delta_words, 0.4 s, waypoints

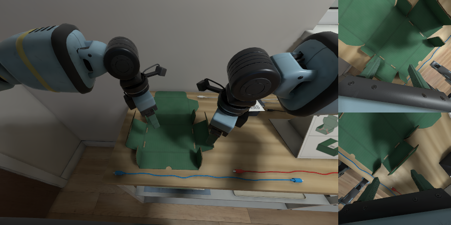R 149 321 218, 2 99 11, 55 -11 83, 86. L -62 319 272, 18 98 4, 44 -4 -90, 76. Base. Camera 454, 0 74 67, 100 0 0

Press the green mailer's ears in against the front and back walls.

R left 36 down 9 near 31 tipaway 3 ccw 26 tipright 3 open 22 L right 72 down 14 tipaway 4 cw 26 tipright 7 open 14
